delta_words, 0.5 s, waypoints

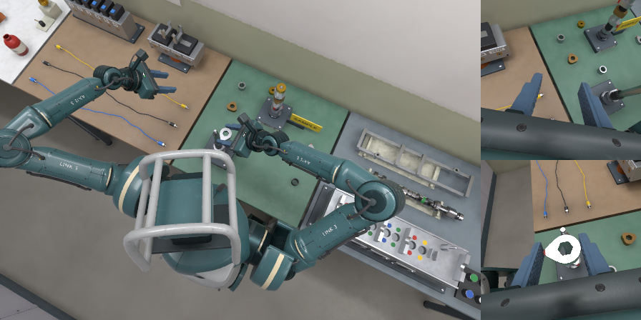R -46 898 340, -70 62 36, 46 -1 89, 49. L -238 874 515, 61 71 34, 48 1 -87, 51. Base. Camera 1162, 0 96 27, 100 0 0

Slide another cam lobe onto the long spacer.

R left 37 down 21 away 18 close 6 L left 1 away 1 tipaway 0 B500500500
